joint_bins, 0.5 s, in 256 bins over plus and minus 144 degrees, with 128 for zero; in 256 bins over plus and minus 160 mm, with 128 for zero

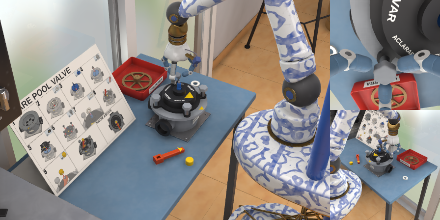R joints 22 23 24 108 -12 52 -36, 490 -15 125, 0 0 -100, 72 69 0, 35, tips 0 -26 133, 22 13 132, -22 13 133. Torso joints 491. Base. Camera -188 1262 1195, 38 -66 -64, -87 -49 0

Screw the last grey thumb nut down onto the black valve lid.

138 131 141 128 120 129 80 63 128 128 128 128 128 128 128 128 128 128 128 128 128
